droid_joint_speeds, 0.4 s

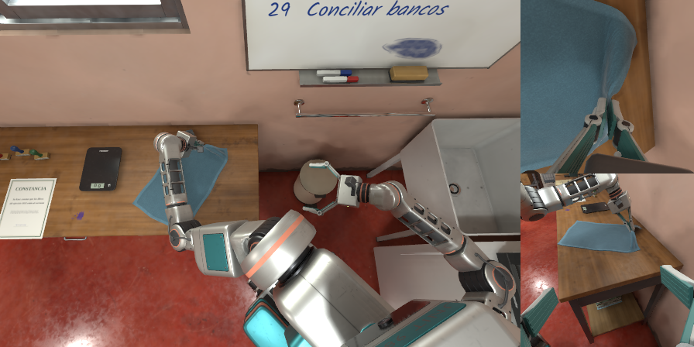R joints 76 -8 -88 87 -81 46 -63, 291 329 1073, -42 77 -48, 82 55 16, 144. L joints -40 34 72 88 95 -95 80, 164 838 861, 45 13 -88, 85 25 47, 4. Torso joints 361. Camera 6 293 1942, 22 21 -95, 70 -72 0

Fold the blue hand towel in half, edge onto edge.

[0.00, 0.00, 0.00, 0.00, 0.00, 0.00, 0.00, 0.00, 0.09, -0.51, 0.48, -0.08, 0.46, 0.06, -0.86, 1.00, 0.000]
